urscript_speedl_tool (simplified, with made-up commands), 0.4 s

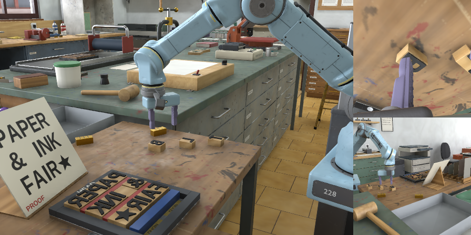R -66 321 951, 1 100 0, 89 -1 46, 61. Base. Camera 388, 0 30 95, 100 0 0

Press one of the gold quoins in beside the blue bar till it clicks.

speedl(in_tool([0.132, 0.053, 0.006, 0.01, 0.01, -0.36]), a=5)
rq_move(39)
set_base([0.000, 0.000, 0.000])
